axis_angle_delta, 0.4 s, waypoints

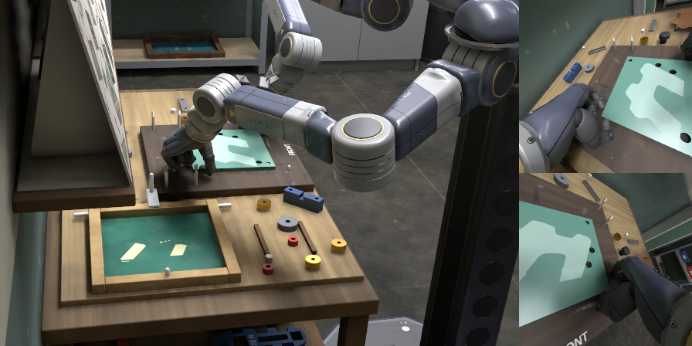R 368 -165 28, -13 -2 -99, 70 -71 -8, 8, tips 17 30 107, 18 63 107, 6 45 63, -10 43 56, -22 42 51. L 523 -2 31, -26 -14 -95, -70 71 8, 11, tips 15 -29 106, 17 -66 108, 6 -45 63, -10 -43 56, -22 -42 51. Base. Camera 733 1334 727, -22 -86 -46, -97 22 5

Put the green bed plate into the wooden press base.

right position: 0.2 0.3 -0.3; rotation: 0.80 -0.50 0.33 0.4; gripper: 0.0; thumb: 0.0 0.2 0.0; index: 0.0 -0.3 -0.1; middle: 0.0 0.0 0.0; ring: 0.0 0.0 0.0; little: 0.1 0.0 0.0
left position: -0.3 -0.2 -0.4; rotation: 0.03 0.45 -0.89 0.4; gripper: 0.0; thumb: 0.1 -0.2 -0.1; index: 0.0 0.2 0.0; middle: 0.0 0.0 0.0; ring: 0.0 0.0 0.0; little: 0.1 0.1 0.1
base: 0.0 0.0 0.0
